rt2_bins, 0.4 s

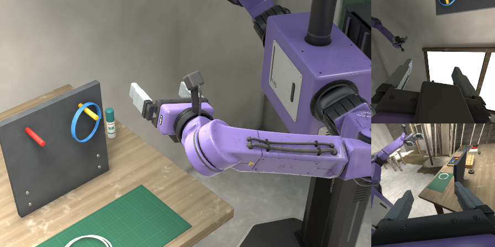R 364 -219 1226, 42 86 -29, 89 -45 -4, 94. L 529 303 1266, 22 -97 -7, 95 20 25, 94. Base. Camera 698 1170 1861, -19 -77 -61, -97 24 0

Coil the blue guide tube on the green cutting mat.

0 128 128 128 128 128 128 0 131 125 124 134 130 130 30 128 128 128
